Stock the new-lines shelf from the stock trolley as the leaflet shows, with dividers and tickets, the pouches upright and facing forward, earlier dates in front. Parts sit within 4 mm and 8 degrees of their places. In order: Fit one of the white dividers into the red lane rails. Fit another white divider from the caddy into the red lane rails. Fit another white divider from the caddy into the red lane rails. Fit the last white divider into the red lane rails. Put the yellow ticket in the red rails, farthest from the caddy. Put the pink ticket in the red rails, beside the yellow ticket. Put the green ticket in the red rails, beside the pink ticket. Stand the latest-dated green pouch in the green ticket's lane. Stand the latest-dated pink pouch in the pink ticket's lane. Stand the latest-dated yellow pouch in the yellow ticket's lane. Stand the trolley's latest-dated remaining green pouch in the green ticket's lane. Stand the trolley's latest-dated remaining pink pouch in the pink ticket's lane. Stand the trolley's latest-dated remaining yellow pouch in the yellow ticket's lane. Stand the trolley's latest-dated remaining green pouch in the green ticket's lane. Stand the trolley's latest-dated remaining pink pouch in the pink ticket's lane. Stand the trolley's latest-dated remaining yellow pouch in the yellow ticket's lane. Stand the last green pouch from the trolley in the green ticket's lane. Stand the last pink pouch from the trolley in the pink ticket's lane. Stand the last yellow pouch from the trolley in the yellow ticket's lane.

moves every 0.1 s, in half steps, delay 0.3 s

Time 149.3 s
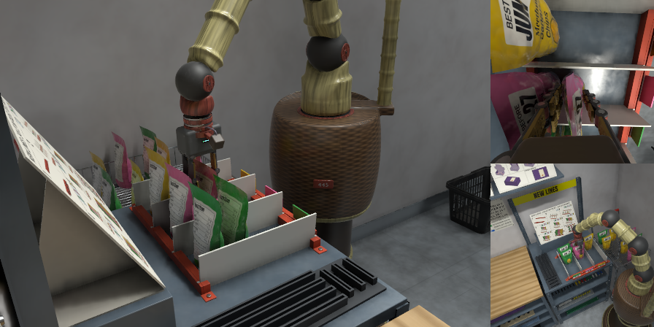C523 R471626492500600500581500559042e518486555

R501472501
R501446501500500500504
R501408501
R504386507
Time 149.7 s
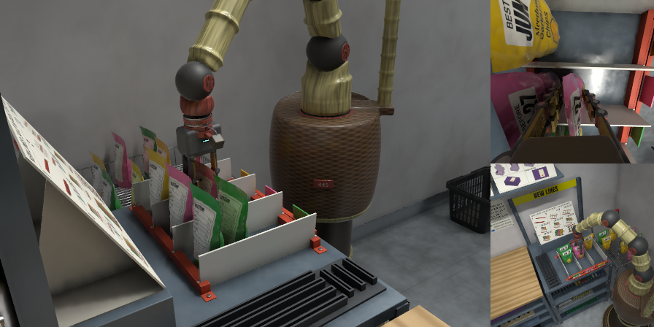C523 R471626492500600500581500559042e519486555

R495372524
R486382549
R469422587
R457464615501502499500
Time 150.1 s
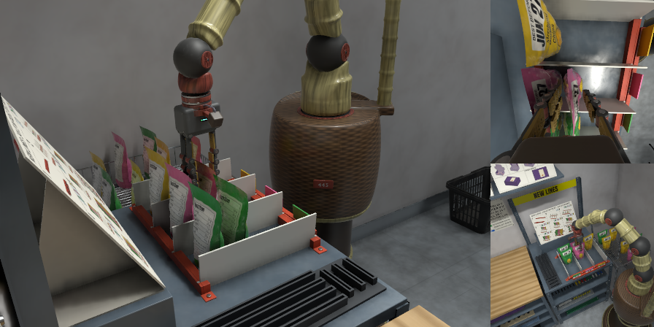C523 R470604493500600500581501559046e524476564

R450494634501504499500
R448498634
R450500634
R450502634503502500500
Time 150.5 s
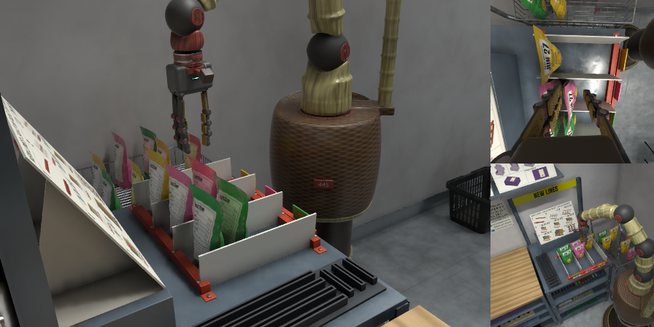C523 R462594514500600499582500558046e526469577

R453510634
R452520633503504500500
R452534630
R452544627
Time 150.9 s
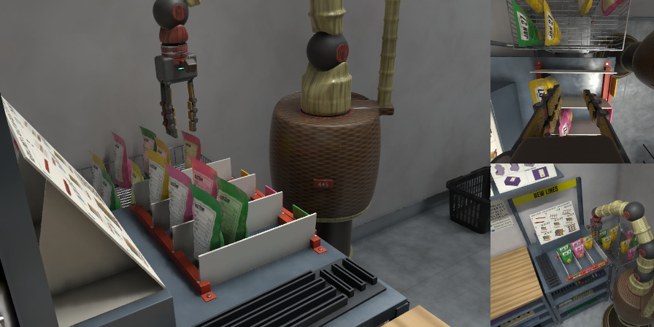C523 R451595540500600499582500557046e525467588

R453552626503502503500
R455558624503504503496
R456560623
R455560622501502501500
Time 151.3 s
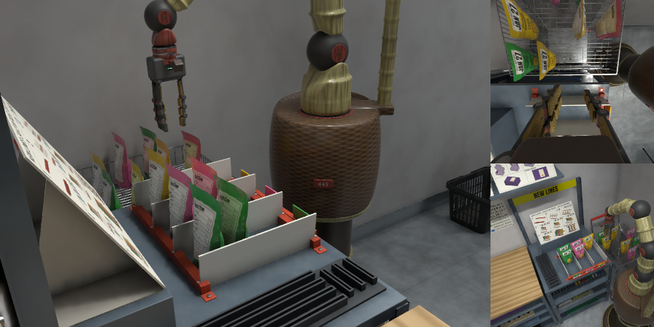C523 R441603566501600499583500555046e518469596

R457556617501502501500
R460552609501502501510
R470540585503502503503
R482528560
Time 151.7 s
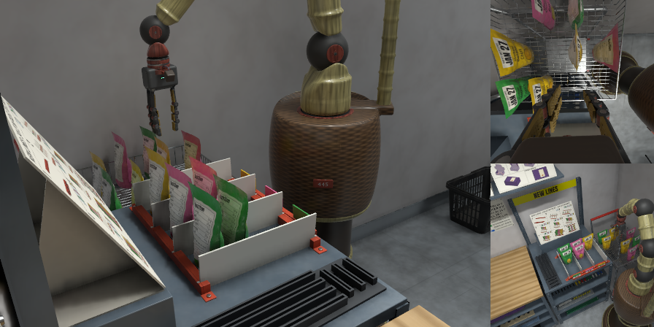C523 R432615589501600499585500553043e508474603

R493512531
hold
R501498504
hold
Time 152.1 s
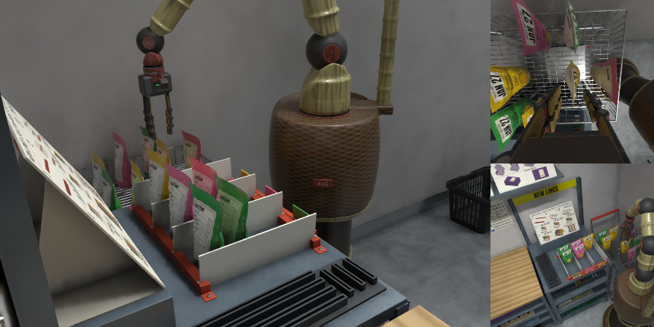C523 R427622602500600499585500553052e502478608

hold
R501498501
hold
hold
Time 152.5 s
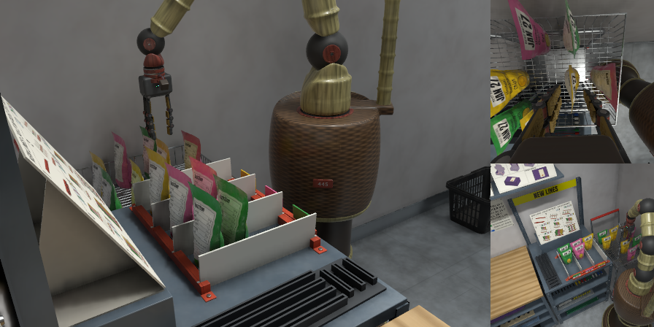C523 R427622603500600500585500553046e502478608

hold
R503516500
R501538501
R501560501
R499568501500500500500
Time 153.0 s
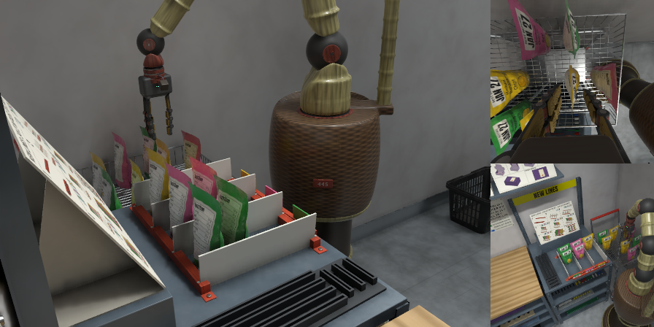C523 R427623603499600500585500553046e501479608

R504574502
R504574502
R501564501
R501554501
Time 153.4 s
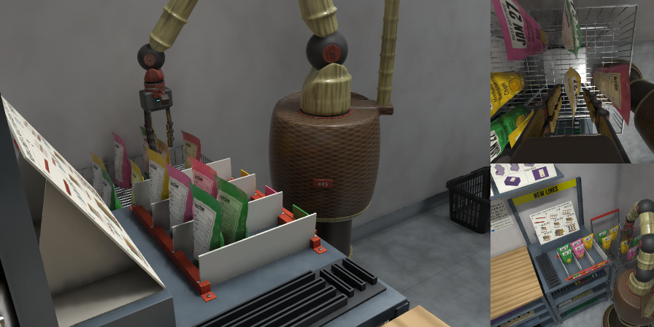C523 R427639602501600500585499553046e493486607

R504544502
R504536502499500501481
R501520501
hold
